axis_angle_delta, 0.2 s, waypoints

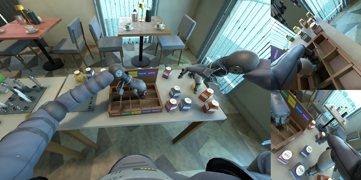R 452 -302 174, 0 0 -100, 96 28 0, 96, tips 15 -10 124, 23 104 125, 6 104 125, -10 40 66, -21 39 59. L 485 -63 48, 2 -5 -100, 7 100 -5, 0, tips 14 -39 124, 23 -53 124, 6 -52 124, -10 -43 56, -22 -42 51. Base. Head -5 51. Camera 125 -7 554, 63 -5 -77, -9 -100 0

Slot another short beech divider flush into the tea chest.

right position: 0.5 0.2 -0.2; rotation: -0.43 0.47 -0.77 0.1; gripper: 7.1; thumb: 0.0 1.5 0.1; index: 0.0 -1.4 0.1; middle: 0.0 -1.3 0.0; ring: 0.0 0.0 0.0; little: 0.0 0.0 0.0
left position: 0.0 0.0 -0.9; rotation: 0.37 -0.93 -0.01 1.2; thumb: 0.5 -4.1 -2.4; index: -0.4 1.9 -1.0; middle: -0.2 2.1 -1.4; ring: 0.0 0.0 0.0; little: 0.0 0.0 0.1
base: 0.0 0.0 0.1
head: 0.1 -0.1
